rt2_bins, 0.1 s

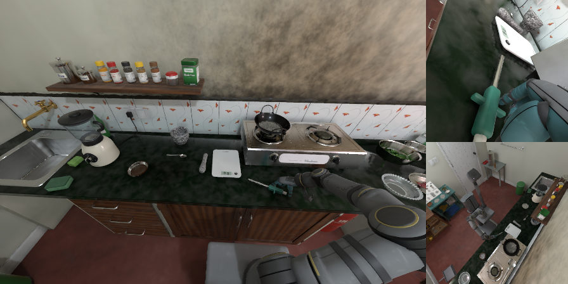R 435 -172 21, 0 0 -100, 61 79 0, 57, tips 13 -7 104, 13 87 105, 5 37 62. Base. Head 3 41. Camera 24 162 697, 75 4 -66, 5 -100 0

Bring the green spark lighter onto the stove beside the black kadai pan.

0 128 128 128 128 128 128 75 128 128 128 128 128 128 128 128 128 128 128 128 128 128
